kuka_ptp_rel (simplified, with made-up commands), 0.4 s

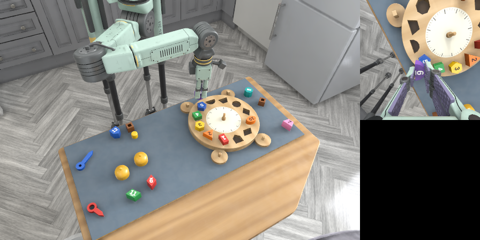R joints 49 98 -79 132 -76 93 17, 552 109 111, 0 -1 -100, 93 -38 0, 21. Torso joints 576. Base. Camera 1205 -324 838, -58 31 -75, 47 88 0

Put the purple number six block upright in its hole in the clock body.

PTP_REL {A1 -8.20, A2 -2.90, A3 -4.45, A4 -3.01, A5 -4.80, A6 -1.10, A7 -10.05}
GRIP(11.1)
SET_torso({t1 0.9})
